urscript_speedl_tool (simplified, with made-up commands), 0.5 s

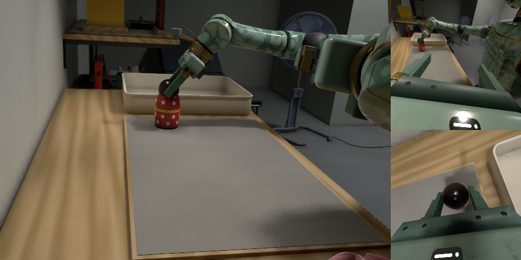R -57 249 1063, -60 80 -5, -10 -1 99, 57. L 193 67 462, 16 12 98, 98 9 -17, 110. Camera 367, 2 32 95, 100 -7 0

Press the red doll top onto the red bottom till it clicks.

right: speedl(in_tool([-0.010, 0.000, 0.015, 0.01, 0.00, 0.01]), a=5)
right: rq_move(146)
left: speedl(in_tool([0.000, 0.000, 0.000, 0.00, 0.00, 0.00]), a=5)
left: rq_move(0)
